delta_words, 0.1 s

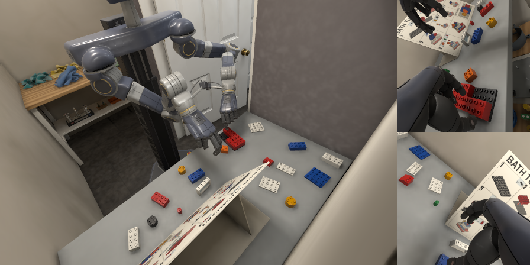R -29 489 463, 0 100 0, 67 0 -75, 72, tips 15 3 125, 24 90 125, 6 90 125, -10 40 66, -21 40 60. L 65 592 680, 10 97 -24, 26 20 94, 24, tips 15 -20 124, 15 -74 126, 7 -43 74, -10 -40 66, -22 -39 60. Base. Camera 651, -9 67 73, 99 13 0

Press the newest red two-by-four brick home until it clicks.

R right 0 open 1i500500500m500500500r500500500l500500500 L left 1 away 1 tipnear 1 ccw 6 tipleft 5t499500500i500500500m500500499r500500500l500500500 B500500500
